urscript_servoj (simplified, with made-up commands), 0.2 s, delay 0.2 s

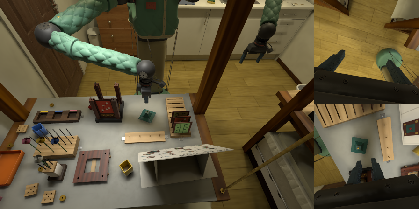R joints 82 41 -94 110 -99 84 -16, 715 -122 241, 0 -1 -100, 100 -8 0, 26. L joints 17 108 -39 126 92 -63 27, 479 599 283, 0 0 -100, 0 -100 0, 110. Torso joints 829. Base. Camera 1317 -161 937, -62 10 -78, 12 99 3
right: servoj([1.4322, 0.7241, -1.6381, 1.9176, -1.7291, 1.4608, -0.2852])
right: rq_move(195)
left: servoj([0.2887, 1.8806, -0.6802, 2.1992, 1.5974, -1.0913, 0.4761])
left: rq_move(0)
set_torso([0.829])
set_base([0.000, 0.000, 0.0000])

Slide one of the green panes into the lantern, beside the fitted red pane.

right: servoj([1.4084, 0.5502, -1.6494, 1.8095, -1.7545, 1.4417, -0.2260])
left: servoj([0.2891, 1.8820, -0.6813, 2.2017, 1.5962, -1.0893, 0.4779])
set_base([0.000, 0.000, 0.0002])
